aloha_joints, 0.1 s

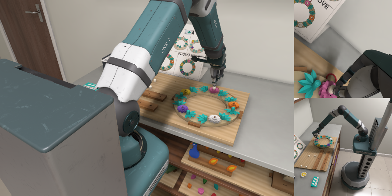R joints 6 47 91 5 0, 712 -49 85, 1 0 -100, 100 -9 1, 0, tips 15 38 124, 17 51 125, 7 44 74. Torso joints 642. Base. Camera -195 -259 595, 69 46 -56, 54 -84 -3
[0.097, 0.817, 1.590, 0.084, -0.004, 0.00, 0.015, 0.038, 0.124, 0.017, 0.051, 0.125, 0.007, 0.044, 0.074, 0.642, 0.000, 0.000, 0.000]

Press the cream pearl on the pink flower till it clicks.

[0.098, 0.819, 1.589, 0.082, -0.005, 0.00, 0.015, 0.041, 0.124, 0.016, 0.050, 0.125, 0.006, 0.043, 0.074, 0.642, 0.000, 0.000, 0.000]
